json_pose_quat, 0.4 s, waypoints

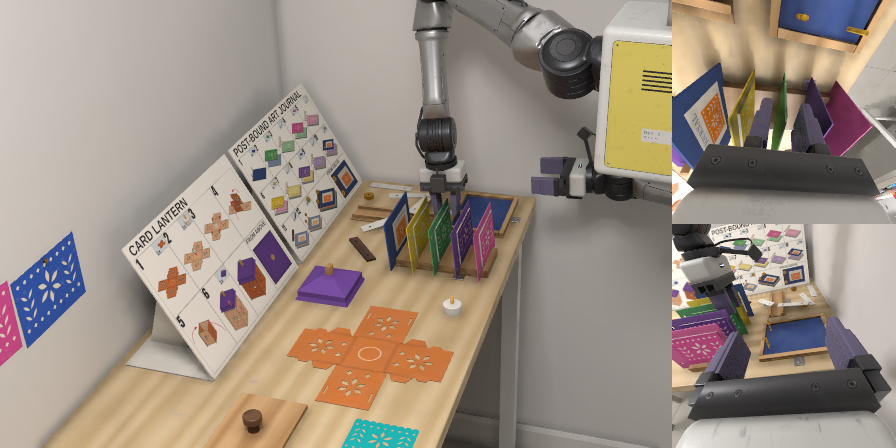R 271 344 950, -10 99 -6, 100 10 0, 94. L 108 508 920, 1 -11 -99, 12 -99 11, 30. Base. Camera -1698 -209 1937, 77 43 -47, 45 -89 -6
{"right": {"position": [0.271, 0.344, 0.950], "rotation": [0.507, -0.488, -0.541, -0.461], "gripper": 0.094}, "left": {"position": [0.108, 0.508, 0.920], "rotation": [0.057, 0.997, 0.061, 0.002], "gripper": 0.030}, "base": [0.000, 0.000, 0.000]}

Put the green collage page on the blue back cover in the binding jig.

{"left": {"position": [0.106, 0.508, 0.915]}, "base": [0.000, 0.000, -0.001]}
